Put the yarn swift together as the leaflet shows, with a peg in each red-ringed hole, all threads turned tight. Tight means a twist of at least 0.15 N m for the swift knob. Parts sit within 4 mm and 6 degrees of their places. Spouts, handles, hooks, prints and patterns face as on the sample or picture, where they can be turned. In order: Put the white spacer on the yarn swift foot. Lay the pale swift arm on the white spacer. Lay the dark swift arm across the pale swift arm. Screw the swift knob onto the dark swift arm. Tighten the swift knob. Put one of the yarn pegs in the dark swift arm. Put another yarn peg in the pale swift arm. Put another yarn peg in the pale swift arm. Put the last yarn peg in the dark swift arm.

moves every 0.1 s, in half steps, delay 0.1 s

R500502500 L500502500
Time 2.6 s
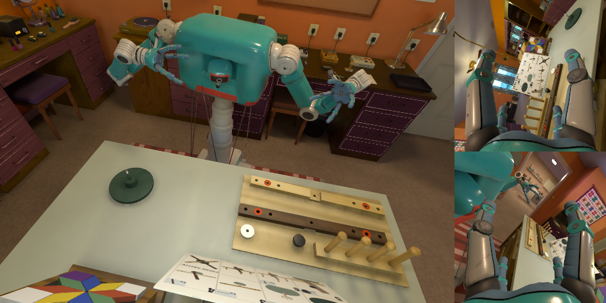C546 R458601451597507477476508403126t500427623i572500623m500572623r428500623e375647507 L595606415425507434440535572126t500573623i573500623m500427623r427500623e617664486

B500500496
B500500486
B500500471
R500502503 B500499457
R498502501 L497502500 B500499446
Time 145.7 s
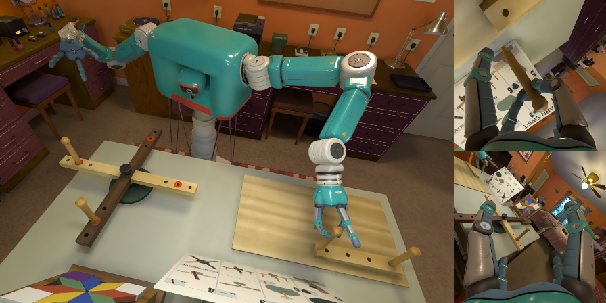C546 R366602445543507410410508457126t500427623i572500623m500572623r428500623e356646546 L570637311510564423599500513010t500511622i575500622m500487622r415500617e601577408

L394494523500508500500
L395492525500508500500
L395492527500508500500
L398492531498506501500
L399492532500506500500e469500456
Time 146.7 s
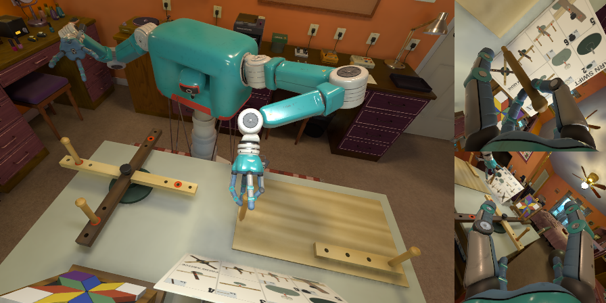C546 R366602445543507410410508457126t500427623i572500623m500572623r428500623e356646546 L514631329499563423600501499010t500511622i575500622m500487622r415500617e582578385

L405490550500508500500
L407490553500508500500
L409490555500508500500e417488458
L410488557500508500500e412484464
L409488559500508500500e407486468
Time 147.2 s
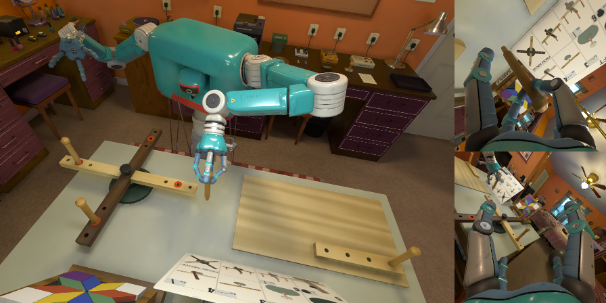C546 R366602445543507410410508457126t500427623i572500623m500572623r428500623e356646546 L491628342494563423600500493010t500511622i575500622m500487622r415500617e566577375

L413488561500508500500e405488475
L419492562500508500500e405488482
L433510554500506500500
L454530538500504500500
L477538520
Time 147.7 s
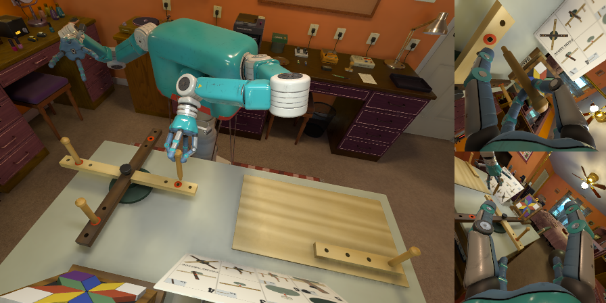C546 R366602445543507410410508457126t500427623i572500623m500572623r428500623e356646546 L470627358489563423599500486010t500511622i575500622m500487622r415500617e540576369

L493534508
L501520502
hold
hold
hold
hold
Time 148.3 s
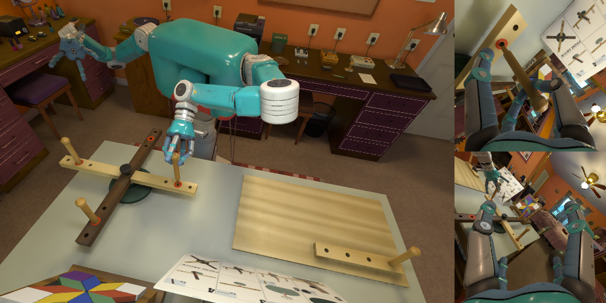C546 R366602445543507410410508457126t500427623i572500623m500572623r428500623e356646546 L468633359489563423599500486010t500511622i575500622m500487622r415500617e535580367

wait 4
L500500500
hold
L501500502
hold
hold
L501506502
L501510502
L501512502
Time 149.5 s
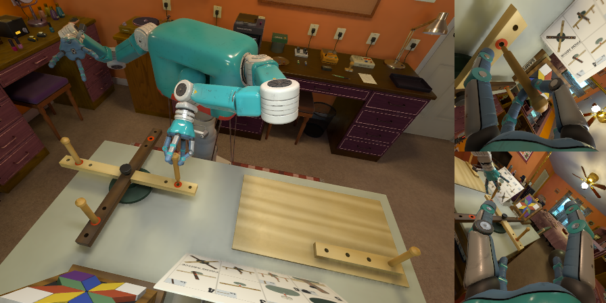C546 R366602445543507410410508457126t500427623i572500623m500572623r428500623e356646546 L468633359489563423599500486010t500511622i575500622m500487622r415500617e535580367

L503510500
L502510499
L500510497
L498510497
L499508498
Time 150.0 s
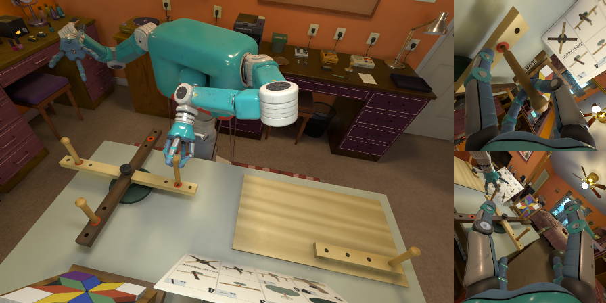C546 R366602445543507410410508457126t500427623i572500623m500572623r428500623e356646546 L468635359489563423599500486010t500511622i575500622m500487622r415500617e535581367

L502510499500502503500
L506512501499502506500
L508516501500500507500
L508518501502500509500
L506518501
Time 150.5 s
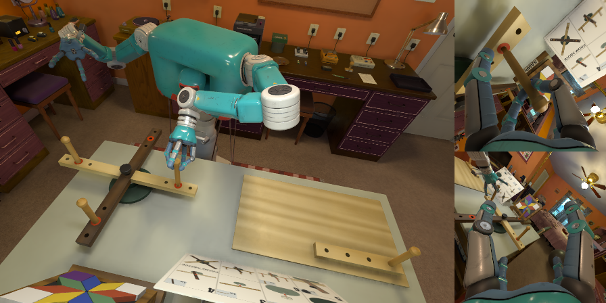C546 R366602445543507410410508457126t500427623i572500623m500572623r428500623e356646546 L469639358485563424599505485010t500511622i575500622m500487622r415500617e537584366

L503514500
L501510502
hold
hold
hold
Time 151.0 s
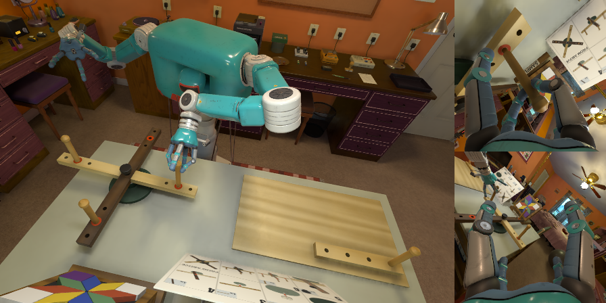C546 R366602445543507410410508457126t500427623i572500623m500572623r428500623e356646546 L469640358485563424599506485010t500511622i575500622m500487622r415500617e538585366

hold
L500508500
L500514500
L500518500
L500518500
L500514503
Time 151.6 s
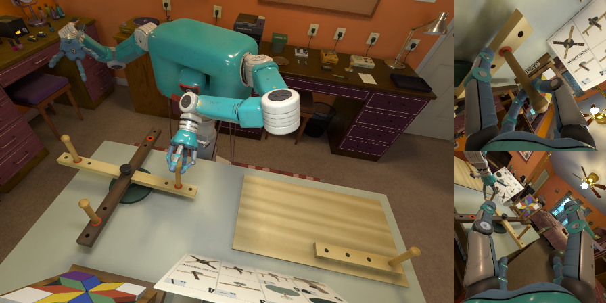C546 R366602445543507410410508457126t500427623i572500623m500572623r428500623e356646546 L469642358485563424599506485010t500511622i575500622m500487622r415500617e537586366

L500512503
L501510502
L500510500
hold
hold
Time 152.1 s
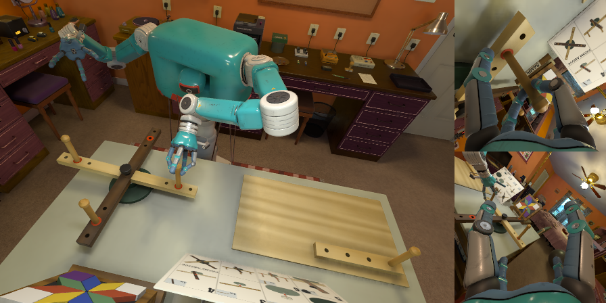C546 R366602445543507410410508457126t500427623i572500623m500572623r428500623e356646546 L469643358485563423599506485010t500511622i575500622m500487622r415500617e537588366

L498500501500500497500t500483489m500525483
L496492501500500493500t500494497m500510496e485476504
L494486502498500491500t500501500m500499500e481476505
L494484502500500493500t500502500m500498500
L498490501t500503499m500497499
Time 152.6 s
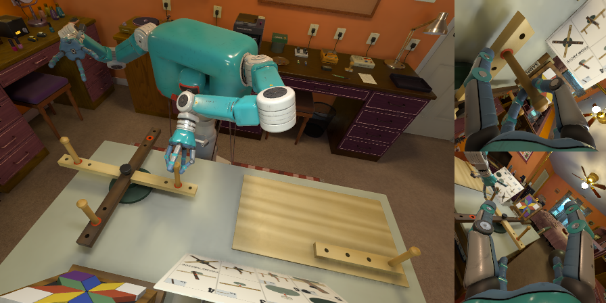C546 R366602445543507410410508457126t500427623i572500623m500572623r428500623e356646546 L468641359488563423599502485014t500513622i575500622m500486623r415500617e534585366

L500496503t500504499m500497499
L501492512t500508500i510500495m500492500r495500496
L504482525t500506501i512500494m500495501r494500496
L513472540t500505501i512500493m500495501r491500493
L521458550i511500492r493500494
